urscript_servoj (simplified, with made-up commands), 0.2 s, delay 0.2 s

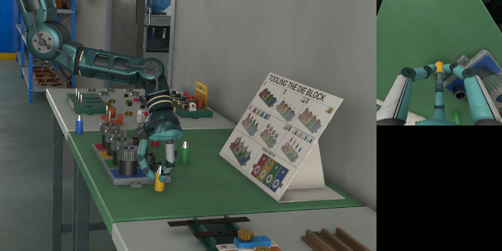R joints 25 11 72 -36 -62 -116, 418 -221 841, 0 0 -100, -20 98 0, 18, tips 0 -15 152, 14 8 152, -18 10 151. Torso joints 829. Base. Camera 25 -1561 1296, 31 92 -23, 95 -31 6
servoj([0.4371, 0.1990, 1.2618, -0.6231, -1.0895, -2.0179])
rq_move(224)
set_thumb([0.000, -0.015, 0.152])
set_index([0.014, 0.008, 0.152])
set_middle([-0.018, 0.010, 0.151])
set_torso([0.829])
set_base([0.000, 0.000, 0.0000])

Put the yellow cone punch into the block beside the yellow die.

servoj([0.3803, 0.1336, 1.5726, -0.5479, -1.2480, -2.2288])
rq_move(249)
set_thumb([0.000, -0.006, 0.147])
set_index([0.002, 0.001, 0.145])
set_middle([-0.009, 0.006, 0.147])
set_base([0.000, 0.000, 0.0003])
